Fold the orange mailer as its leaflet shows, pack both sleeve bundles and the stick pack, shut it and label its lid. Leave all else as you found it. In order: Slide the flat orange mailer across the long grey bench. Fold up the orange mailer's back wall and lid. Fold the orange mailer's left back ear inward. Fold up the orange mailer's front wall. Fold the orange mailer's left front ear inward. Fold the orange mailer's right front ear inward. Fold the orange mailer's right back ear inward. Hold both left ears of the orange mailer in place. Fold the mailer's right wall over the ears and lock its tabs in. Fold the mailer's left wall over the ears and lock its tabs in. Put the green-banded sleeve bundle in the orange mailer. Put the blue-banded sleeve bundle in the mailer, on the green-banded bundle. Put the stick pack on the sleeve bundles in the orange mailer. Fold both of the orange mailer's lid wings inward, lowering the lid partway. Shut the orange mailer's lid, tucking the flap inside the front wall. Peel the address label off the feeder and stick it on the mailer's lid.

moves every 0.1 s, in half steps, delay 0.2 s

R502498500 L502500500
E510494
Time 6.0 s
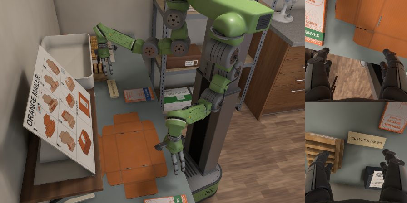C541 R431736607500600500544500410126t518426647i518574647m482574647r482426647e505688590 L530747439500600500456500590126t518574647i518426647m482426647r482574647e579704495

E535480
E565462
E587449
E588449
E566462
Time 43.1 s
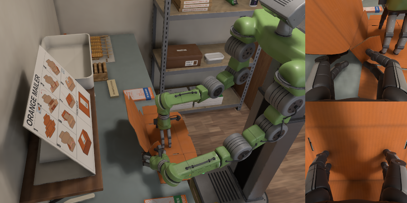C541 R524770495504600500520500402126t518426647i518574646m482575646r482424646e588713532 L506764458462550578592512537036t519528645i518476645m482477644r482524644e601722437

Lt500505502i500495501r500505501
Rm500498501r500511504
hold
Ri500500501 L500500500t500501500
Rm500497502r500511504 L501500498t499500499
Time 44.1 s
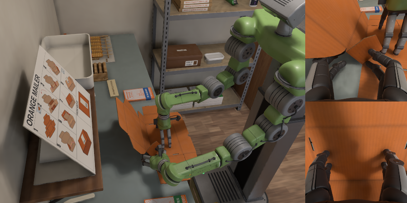C541 R524770495504600501520500402126t519427647i518575647m482576646r482425646e588713532 L506764457462549578592512537055t518536647i518465647m482466646r482534647e601722437

Rm500495502r500512504 L503500518499500502500t500489498i500516497m500515497r500484497
Rt500499500 L506500523t500478494i500532490m500531490r500469490
Rr500513504 L506500521498500501500t500471489i500542481m500541482r500459481
Ri500498500 L506500514498498501500t500476490i500535483m500533484r500466483
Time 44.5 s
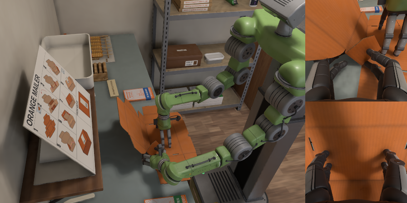C541 R524770494504600501520500402126t519426646i518574646m482575646r482425646e588713532 L507764460462549578592512537032t518525645i518477645m482479644r482522644e602722438

Rm500494502 L505500510t500511505i500485506m500481508r500512505
Rr500513504 L505500510499498502500t500513508i500482509m500478512r500513507
Rt499501500 L505502512t500514508i500479509m500474512r500516507
Ri500500501 L505502510499496502500t500499500i500504500m500502501r500496500
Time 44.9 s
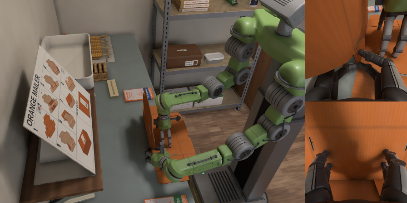C541 R524770494504600501519500402126t519425646i518573646m482574646r482425646e588713532 L508764462461550577592513538021t518520645i518483644m482485644r482518644e604723440

Ri500501500 L504502507t500494498i500512497m500511497r500490497
Rr500513504 L504502507500498500500i500514496m500514496r500489497
L501500504500498500500t500495498i500511497m500508497r500493498
L501502504500496500500t500495499i500509498m500506499r500494499
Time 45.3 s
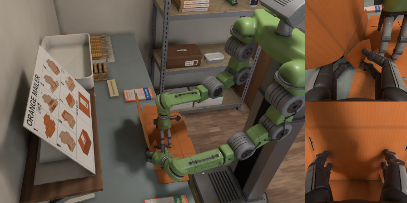C541 R524770495504600501520500402126t518426646i518574647m482575646r482426646e588713532 L508764463459550577591514540020t518519645i518483646m482487645r482515644e606724441

L501502504t500495499i500510497m500506498r500493498
L501502504500498500500t500495499i500510497m500507498r500492498
Rt500500501m500494503 Lt500494498i500511496m500509497r500491497
Rr500513505 Lt500494498i500511496m500510496r500490496
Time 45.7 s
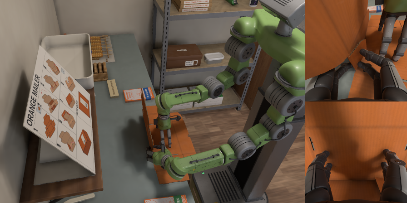C541 R524770495504600501520500402126t518426646i518574646m482575646r482426646e588713532 L508765464458550576590514541008t518514644i518490644m482491643r482511644e607724441

L504500501t500494498i500511496m500510496r500489496
R506514502t501500500 L506500500t500497499i500505498m500505498r500494498
Rm500493502 L506500500t500501500i500499500m500499500r500501500
Rr500513504 L506500494500498500500
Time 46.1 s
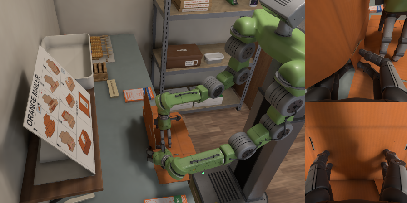C541 R524770495504600501520500402126t518426647i518574646m482575647r482426647e588713532 L509765464457550576590514542004t518513644i518492644m482492644r482509644e608725442

L507498485501496498500t500502500i500498500m500499500r500502500
L509498471503494497500t500500499i500501500m500502499r500501500
Rt500500499 L512500455504490495500t500500499i500500499m500501499r500501500
L514502441504488493500t500505500i500496499m500496499r500506500
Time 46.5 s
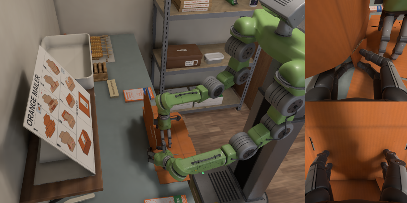C541 R524770495503600501520500402126t519426647i518574646m482574646r482426647e588713532 L510764461456549575589512544011t518515644i518488645m482489644r482511644e609725441

L512500433504486493500t500512502i500487501m500487502r500512502
L508500446504490493500i500486502m500486502r500512502
L504500472t500505502m500489502r500509502
Lt500501501r500505501
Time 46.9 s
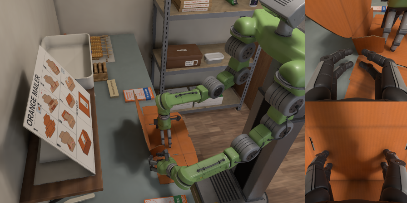C541 R524770494503600501520500402126t519426646i518574646m482574646r482426647e588713532 L512765448452549573585507552030t518525645i518479645m482481645r482520645e610724438

Li500498501m500497501r500503501
R505514504499500496500 Lm500498501
Rr500512503
hold
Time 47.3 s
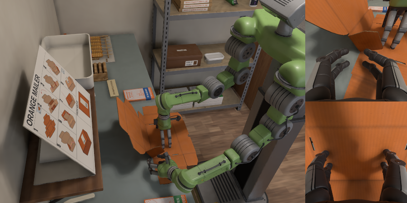C541 R524770495504600501520500402126t519426646i518574646m482574646r482427647e588713532 L512765447453549573585506552036t518526646i518474647m482475646r482525647e610724437

R506506502 L516494488501498498500i500501500
R506490502m500492503 L544484465504496495500
R506474502 L571480453504496493500t500498500i500503499m500503499r500496499
R504462501m500496501r500506502 L586480459504498493500t500495499i500508498m500508498r500491498
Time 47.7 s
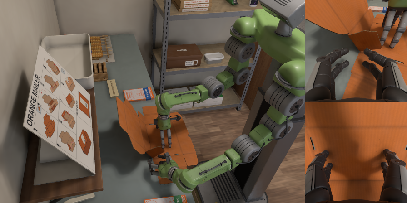C541 R524770495505600501520500402126t519426646i518574646m482572647r482431648e588713532 L516764444452550573585504553035t518526646i518474647m482474647r482525647e612724437

R504464501m500504499r500494499 L594484472504502495500t500499500i500503500m500502500r500497500
Rm500506498r500490497 L597490484505508497500i500499501m500499501r500502501
R501494502r500490497 L597496496504514499500r500505501
Rm500503499 L596498506506518500500
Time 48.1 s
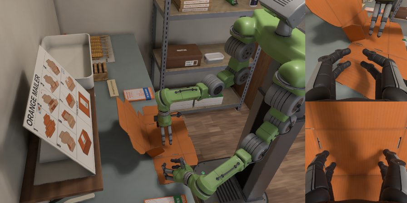C541 R524764495505600500520499402126t519426646i518574646m482571648r482432649e588709532 L534761437454549574585500553029t518524646i518478646m482478646r482521646e622723440

L597498517508522502500i500499500r500501500
L596500527507526504500
L575500527506522506500
Rt500500501 L539500516
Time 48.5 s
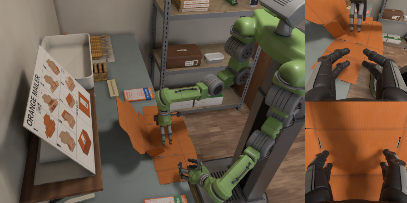C541 R524764495506600501520499402126t519426646i518574646m482574647r482426647e588709532 L554760440464545581591499541032t518524646i518476647m482476647r482524647e630721444

L511500505502506501500
hold
hold
B497497500
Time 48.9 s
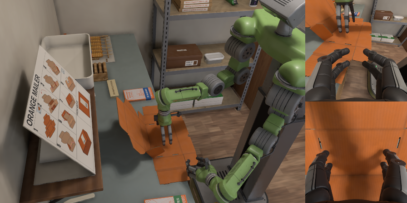C541 R524764495505600501520499402126t519426647i518574646m482574647r482426647e588709532 L558760442467543584593500536032t518524646i518476647m482476647r482524647e631719445

B489489498
B478477496
B468467494
B462460494
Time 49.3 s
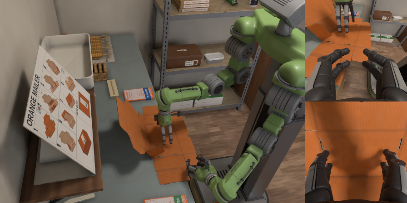C541 R527764499506600501519500402126t519426647i518574646m482574647r482426647e591709538 L560761446468543585594499535032t518524646i518476647m482476647r482524647e633719450

B460458494
B464461494
L497502495 B471469495
B482481497
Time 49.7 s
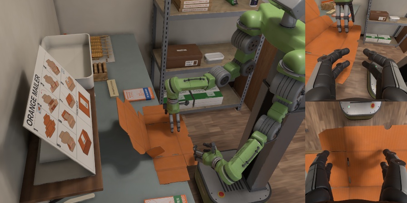C541 R540763523505600500518499402126t519426647i518574646m482574647r482426647e603709558 L573760469470544585594500534032t518524646i518476647m482476647r482524647e644719469

hold
hold
hold
hold
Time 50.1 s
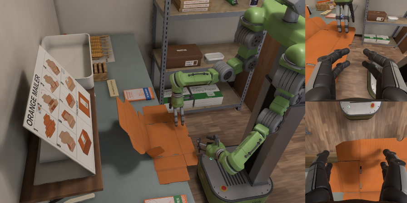C541 R543763528505600500517499401126t519426647i518574646m482574647r482426647e607709564 L575760475470544585594500533032t518524646i518476647m482476647r482524647e647719475

hold
hold
hold
hold
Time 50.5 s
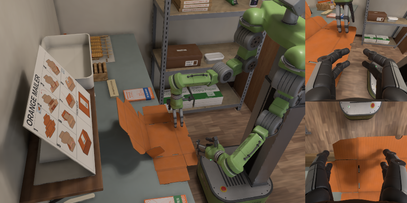C541 R542764528505600500517499401126t519426647i518574646m482574647r482426647e607709564 L575760474470543585594500533032t518524646i518476647m482476647r482524647e647719475

hold
R475502462498500506500
R452502427499500510500 L503504503
R439502404498498514500 L514530510502496501500
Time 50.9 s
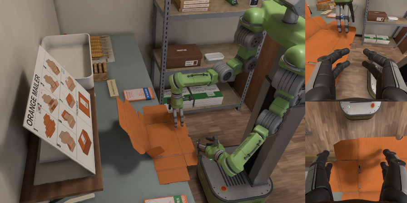C541 R541764526504600500517499401126t519426647i518574646m482574647r482426647e605710562 L575760474470543585594500533032t518524646i518476647m482476647r482524647e647719475

R437502404498498514500 L522560518506494502500
R439502404496498515500 L524576525508492502500
R439500404496498515500 L517576530507490504500
R439502404496498515500 L505572541507486504500
